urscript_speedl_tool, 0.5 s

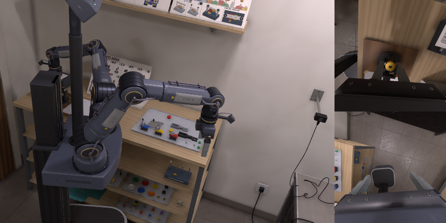R 247 776 1032, 0 100 0, 1 0 -100, 110. L -603 1014 1821, 0 100 0, 22 0 98, 34. Base. Camera 1136, 7 52 85, 99 -13 0

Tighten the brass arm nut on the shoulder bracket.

speedl(in_tool([0.000, 0.000, 0.000, 0.00, 0.00, 0.00]), a=5) # right
rq_move(0) # right
speedl(in_tool([0.000, 0.000, 0.000, 0.01, 0.01, -1.97]), a=5) # left
rq_move(176) # left
set_base([0.000, 0.000, 0.000])
